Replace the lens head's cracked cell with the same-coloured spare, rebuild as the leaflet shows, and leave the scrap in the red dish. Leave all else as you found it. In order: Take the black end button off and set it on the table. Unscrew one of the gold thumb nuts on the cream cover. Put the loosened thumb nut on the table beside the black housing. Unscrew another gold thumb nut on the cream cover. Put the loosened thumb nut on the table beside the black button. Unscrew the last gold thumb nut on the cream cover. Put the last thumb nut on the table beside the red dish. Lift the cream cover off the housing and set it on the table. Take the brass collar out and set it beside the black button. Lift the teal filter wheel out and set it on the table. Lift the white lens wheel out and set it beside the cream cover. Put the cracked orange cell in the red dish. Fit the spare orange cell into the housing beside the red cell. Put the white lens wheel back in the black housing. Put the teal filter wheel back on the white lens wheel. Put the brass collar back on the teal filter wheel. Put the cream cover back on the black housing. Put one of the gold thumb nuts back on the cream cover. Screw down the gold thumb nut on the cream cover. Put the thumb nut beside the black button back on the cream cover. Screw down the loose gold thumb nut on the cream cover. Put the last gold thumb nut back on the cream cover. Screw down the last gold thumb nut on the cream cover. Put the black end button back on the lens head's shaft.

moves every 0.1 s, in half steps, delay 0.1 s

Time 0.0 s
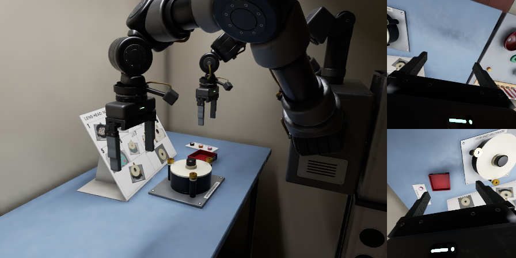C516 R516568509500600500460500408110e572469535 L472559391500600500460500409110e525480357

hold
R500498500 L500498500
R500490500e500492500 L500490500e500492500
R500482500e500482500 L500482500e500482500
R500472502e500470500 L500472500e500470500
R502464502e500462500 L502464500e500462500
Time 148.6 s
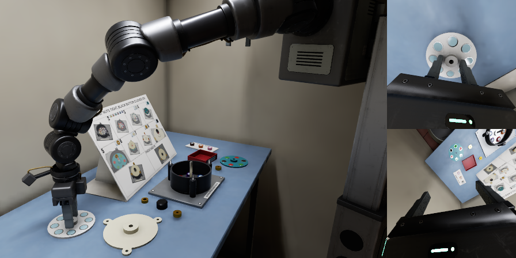C516 R546498547500600500425500433110e608399547 L422613412500600501480499598041e469499404

L535424522500500500490e500428445
L567432543e508438439
L592454561e513458448
L610472577e510472467
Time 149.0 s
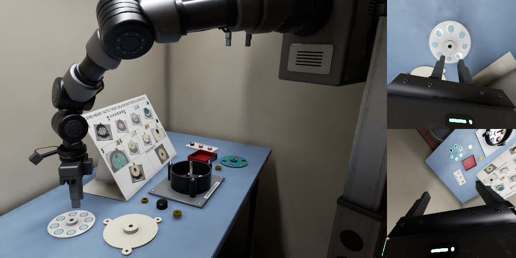C516 R546498547500600500425500433110e608399548 L432600418499600500480499598031e470486393

L615482579
L617486582
L618490579
L616488580
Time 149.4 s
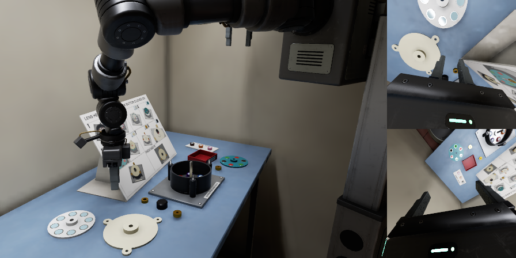C516 R546498547500600500425500433110e608399548 L451596432499600500480500598031e471485391

L618488579e483508548
L618486579e480512568
L616486580e479516582
L618488579e479522596
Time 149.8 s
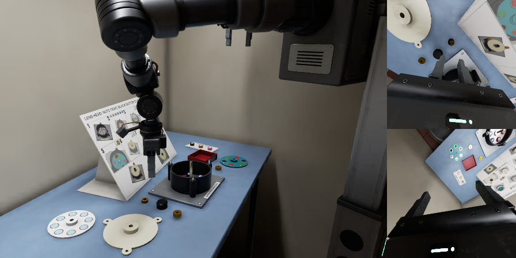C516 R546498547500600500425500433110e608399547 L475594448499600501480499598031e468486400

L614488577e483522616
L607488572
L592488561
L570492546
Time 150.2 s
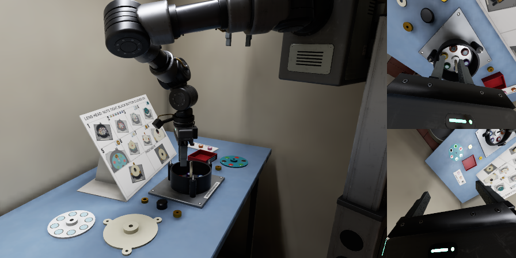C516 R546498547500600500425500433110e608399547 L500591465500600501480499598031e465492427

L547494532
L524498514
L509500504
hold
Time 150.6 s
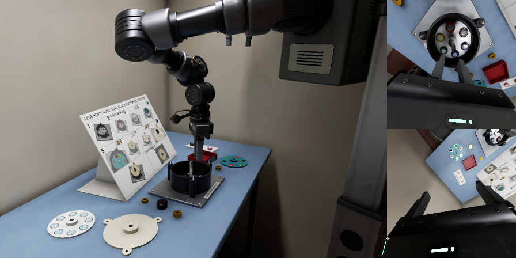C516 R546498547500600500425500433110e608399547 L508590470500600500480500598031e465494436

hold
hold
hold
L482500492500486500500
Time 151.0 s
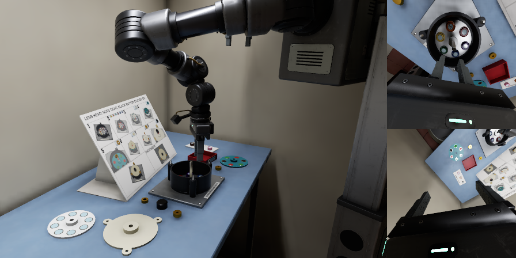C516 R546498547500600500425500433110e608399548 L508590470500600500480500598031e465494436

L463502482500470500500
L439506467500450500500
L429512461500440500500
L442536468500452500500e502504437
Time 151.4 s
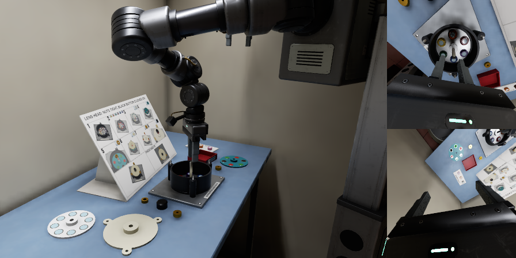C516 R546498547500600500425500433110e608399548 L502591467500600500462500592031e465492428

L467562481500472500500e506524474
L487580493e508540498
L496576500e511546508
L500560500e509536509
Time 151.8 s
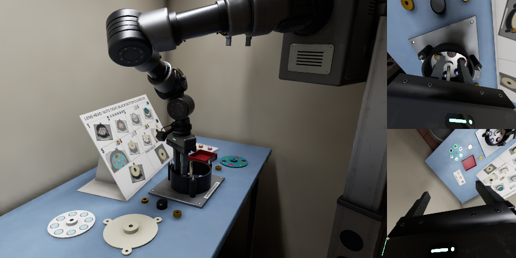C516 R546498547500600500425500433110e608399548 L493601462500600500441500581031e466496420

L500540500
L502520499
L502508499501500502469
hold
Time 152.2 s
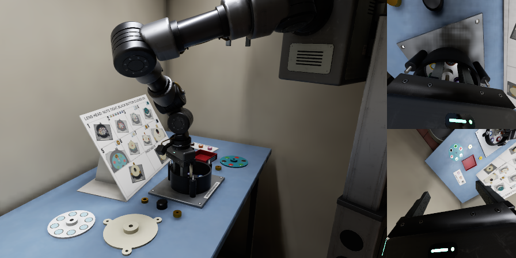C516 R546498547500600500425500433110e608399548 L493611462500600500441500581031e467502422

hold
L500498500
hold
hold
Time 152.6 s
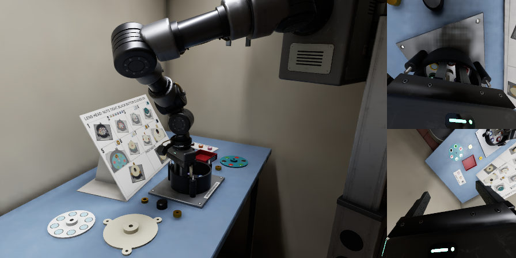C516 R546498547500600500425500433110e608399548 L493611463499600500441499581021e467502422

hold
hold
hold
L501482502
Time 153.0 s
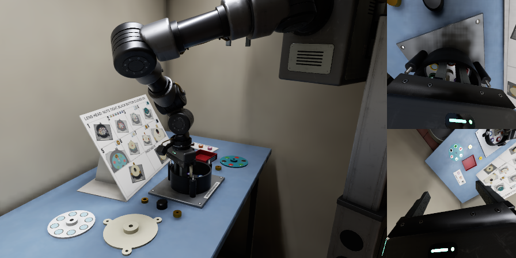C516 R546498547500600500425500433110e608399548 L493611462499600500441499581021e467502422

L500458500
L500430500
L502414504
L508418523
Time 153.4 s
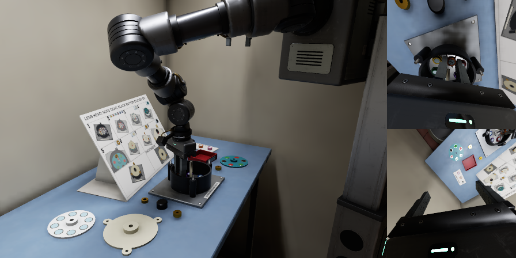C516 R546498547500600500425500433110e608399548 L493601462499600501441499581021e466498420

L514436547499500498500e491466550
L522466583e495484596
L529492612e505502627
L537506630e516512644
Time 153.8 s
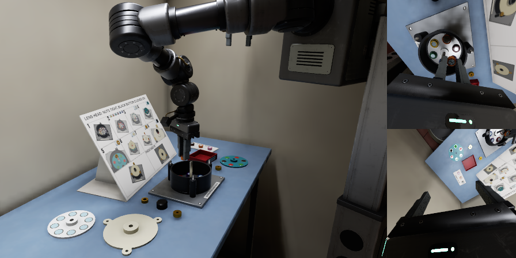C516 R546498547500600500425500433110e608399547 L497591477500600500441500581021e465491435

L539508638
L540508637
L540508633
L540508633
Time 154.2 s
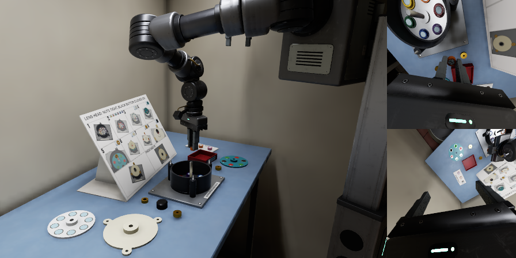C516 R546498547500600500425500433110e608399547 L504592501500600500441500581021e469494456

L539510631
L531526613
L524542587e555522572
L514548551e540524544
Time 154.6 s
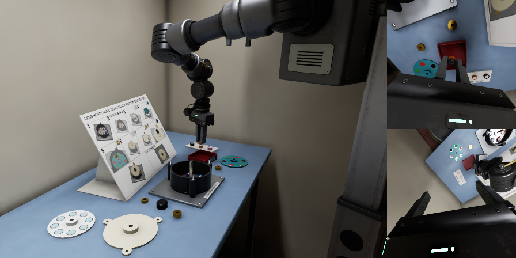C516 R546498547500600500425500433110e608399547 L512597527500600499441501581021e484499482

L505542522e524526519
L501526502
hold
hold
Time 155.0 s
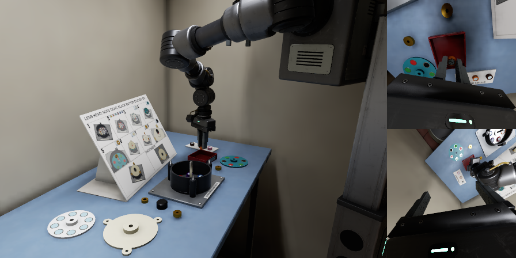C516 R546498547500600500425500433110e608399547 L513603530500600500441500581021e487502485

hold
hold
L500516500
L500532500
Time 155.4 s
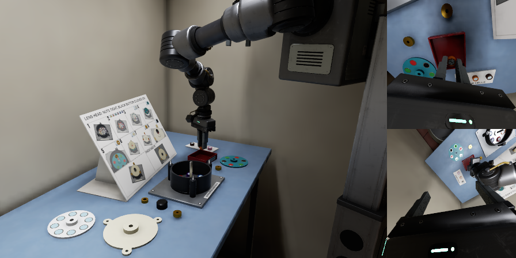C516 R546498547500600500425500433110e608399547 L512603530500600500441500581021e487502485

L499546498
L498546501
L500538500
L501524502
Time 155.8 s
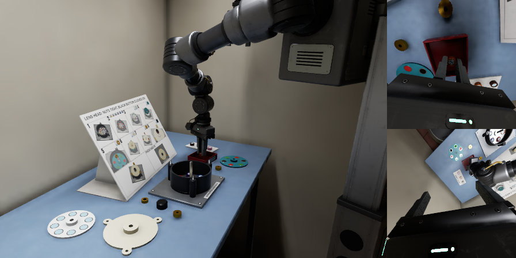C516 R546498547500600500425500433110e608399547 L512612530500600500441500581021e490507485

L502512499
L502504499500500500511
L500500500
hold
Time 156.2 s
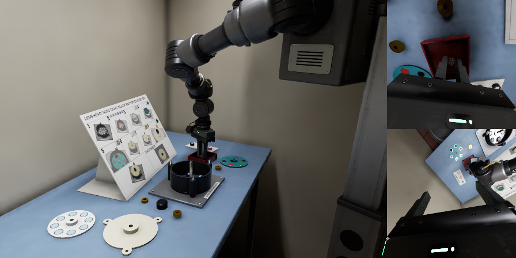C516 R546498547500600500425500433110e608399547 L512614530500600500441500581029e491510485

hold
hold
hold
L500484500
L501466502
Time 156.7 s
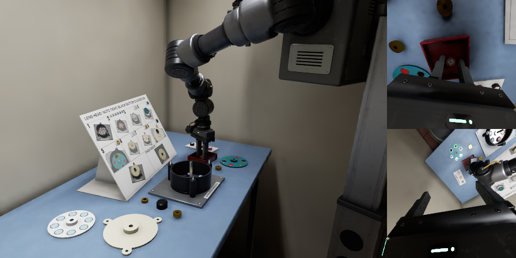C516 R546498547500600500425500433110e608399547 L512614530500600500441500581032e491510485

L499454514500502500500
L497456529500508500504
L495468562500516500500
L494486590500524500500
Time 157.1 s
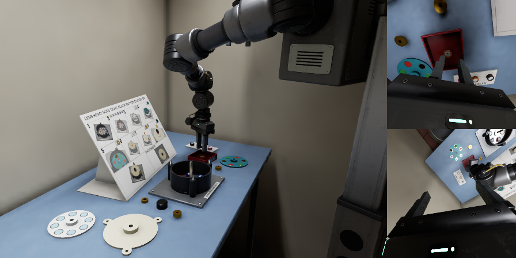C516 R546498547500600500425500433110e608399547 L512605536500600500445500584036e491504489

L495494605500526500500
L495498600500526500500
L496496577501520502500
L496498552501514502500
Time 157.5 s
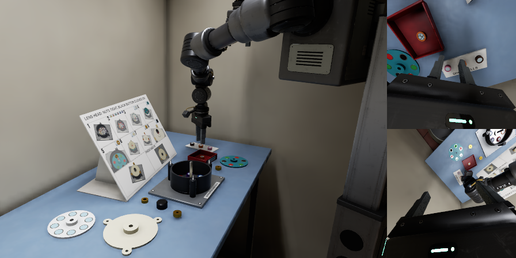C516 R546498547500600500425500433110e608399547 L511605554501600500459500591036e504503500

L498498526501508502500
hold
hold
hold
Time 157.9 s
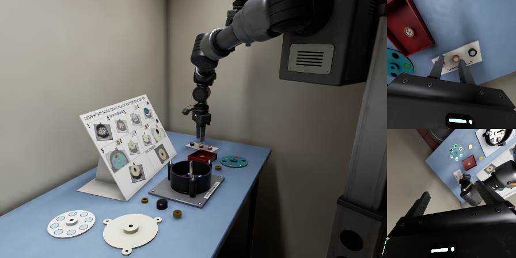C516 R546498547500600500425500433110e608399547 L510604559500600500464500593036e513503506

hold
L500500500
hold
hold
hold
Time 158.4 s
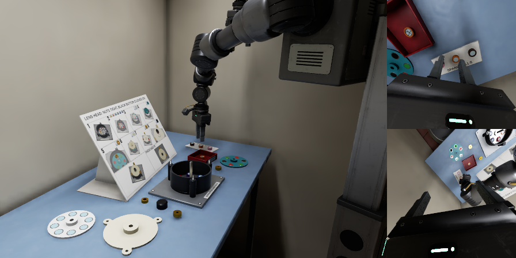C516 R546498547500600500425500433110e608399547 L510604559500600500464500593036e512503506

L500482500
L500460500
L500432500e463444495
L499418498
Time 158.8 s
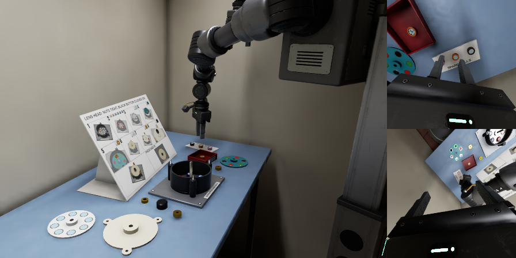C516 R546498547500600500425500433110e608399547 L510599559500600501464499593036e510501506

L499426498
L500446500
L502472499
L500490500
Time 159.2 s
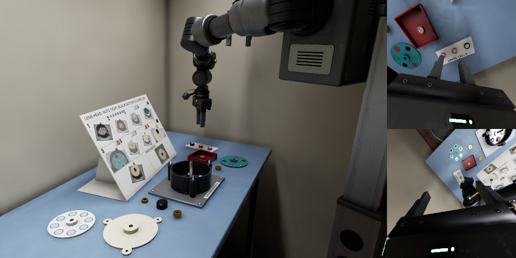C516 R546498547500600500425500433110e608399547 L510586559499600501464499593036e504490504

hold
hold
hold
B496500500
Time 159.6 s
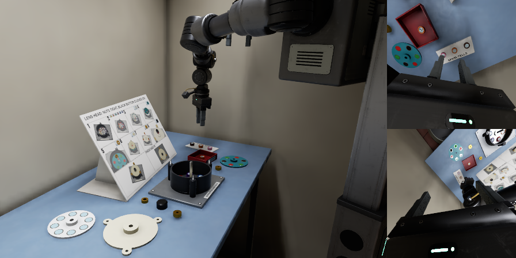C516 R546498547500600500425500433110e608399547 L510586559500600500464500593036e504489504

B485500500
B475500500
B474500500
B483500500
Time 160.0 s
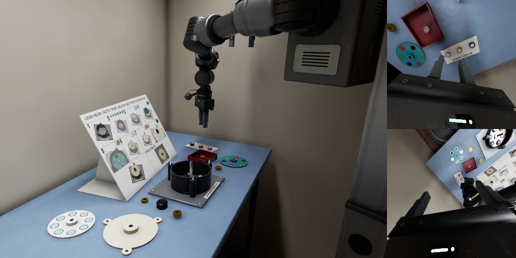C516 R550499542500600500425500434110e612399543 L515586554500600500464500593036e508489500

B494500494
B500500478
L490512515 B501500460
R499504514 L502506511 B501500447
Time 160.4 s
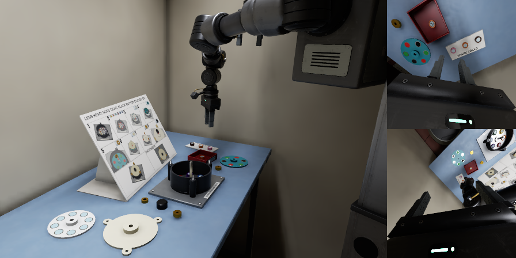C516 R557499544500600500421500438110e620399540 L522586558500600501469500595036e513489504

B501500445
B500500450
R507496490 B499500466
B499500485
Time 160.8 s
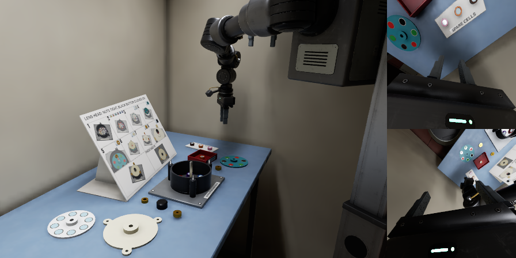C516 R573498552499600500414499449110e631399541 L540585571499600500482500598036e521490517

R483504499 L485504497
hold
hold
hold
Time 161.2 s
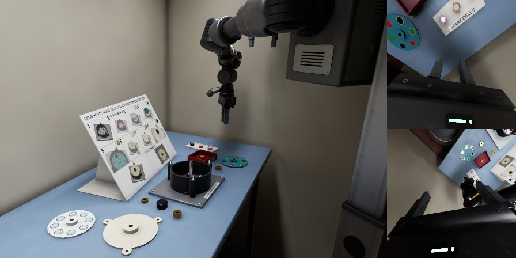C516 R571498552500600500413500450110e633399540 L539586571500600500483500599036e522489519

L508496501
hold
hold
hold
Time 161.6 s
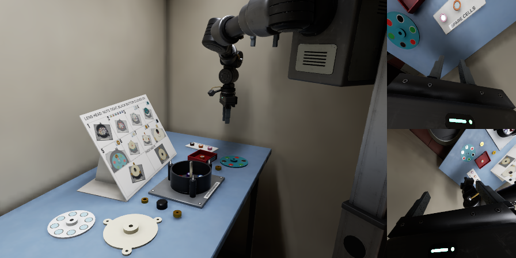C516 R573498552500600500413500450110e633399540 L541585571500600500484499599036e522489519

hold
hold
L488510495
L465524490
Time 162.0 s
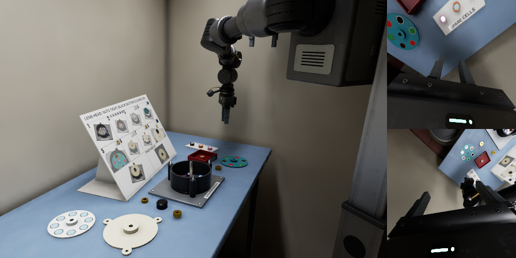C516 R572498552500600500413500450110e633399540 L540586571500600500484499599036e522489519

L434544480
L410556474
L399566473
L401562473
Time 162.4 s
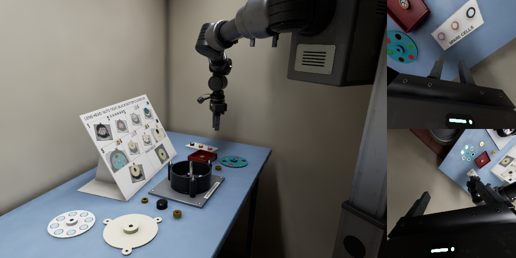C516 R572498552500600500413500450110e633399540 L523597567500600500483500599036e515496514

L427548478
L451530486
L478514495
L493506498
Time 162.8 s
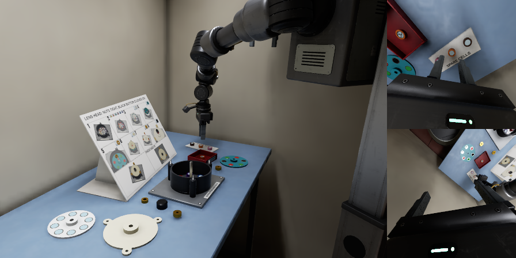C516 R573498552500600500413500450110e633399540 L512604564500600500484500599036e513501511

hold
hold
hold
hold
L499520498
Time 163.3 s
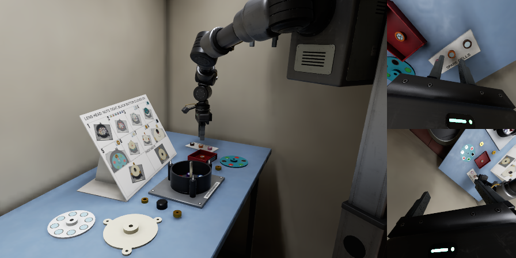C516 R573498552500600500413500450110e633399540 L512604564500600500484500599036e513501511

L497540500
L497550500
L500540503500500500500
L500524500
